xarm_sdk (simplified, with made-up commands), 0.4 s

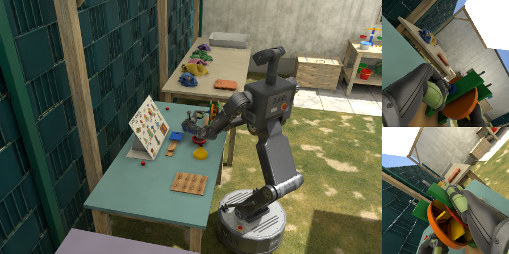R 517 52 125, 94 33 3, 33 -94 -2, 30, tips 55 104 75, 27 143 96, 4 153 102, -17 143 101, -40 123 85. L 523 89 110, -26 -96 4, -96 26 -5, 0, tips 21 -44 80, 19 -46 124, 6 -44 75, -10 -40 67, -22 -38 60. Base. Camera -1195 1392 1282, 71 -48 -52, -55 -84 2
right.set_servo_cartesian([517.0, 52.3, 125.2, -32.3, -88.0, -128.3])
right.set_gripper_position(263)
right.move_thumb(55.1, 103.6, 74.7)
right.move_index(27.2, 143.3, 96.5)
right.move_middle(4.1, 153.4, 102.1)
right.move_ring(-17.2, 142.6, 100.6)
right.move_little(-40.0, 122.6, 85.0)
left.set_servo_cartesian([522.8, 88.9, 110.3, -51.4, -86.1, 126.4])
left.set_gripper_position(0)
left.move_thumb(21.1, -44.2, 80.2)
left.move_index(19.5, -45.8, 124.0)
left.move_middle(6.4, -43.7, 74.5)
left.move_ring(-10.2, -40.3, 66.6)
left.move_little(-22.2, -38.4, 59.8)
base.move(0.0, 0.0, 0.0)

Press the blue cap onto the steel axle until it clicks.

right.set_servo_cartesian([521.7, 57.1, 128.0, -31.5, -87.6, -129.1])
right.set_gripper_position(262)
right.move_thumb(55.2, 103.5, 74.7)
right.move_index(27.2, 143.3, 96.4)
right.move_middle(4.0, 152.7, 103.0)
right.move_ring(-17.6, 145.2, 96.7)
right.move_little(-40.0, 122.4, 85.5)
left.set_servo_cartesian([516.6, 81.4, 109.0, -54.7, -86.0, 128.6])
left.move_thumb(21.2, -44.1, 80.5)
left.move_index(18.5, -37.7, 120.3)
left.move_middle(6.2, -43.5, 75.2)
left.move_ring(-10.3, -40.3, 66.7)
left.move_little(-22.5, -38.3, 60.5)
base.move(0.1, 0.0, 0.0)
